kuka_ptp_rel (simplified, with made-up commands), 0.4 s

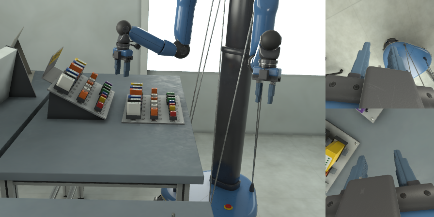R joints 32 -4 121 1 -114 -31, 356 -383 98, 5 -2 -100, -1 -100 2, 52. L joints 31 -6 131 0 -114 -25, 360 384 143, 17 10 -98, 12 -99 -8, 36. Torso joints 766. Base. Camera 1663 950 588, -73 -59 -34, -64 77 4

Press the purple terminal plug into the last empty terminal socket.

R: PTP_REL {A1 9.86, A2 14.89, A3 -18.68, A4 -0.18, A5 0.89, A6 6.94}
L: PTP_REL {A1 0.06, A2 -0.04, A3 0.05, A4 0.03, A5 0.00, A6 -0.05}
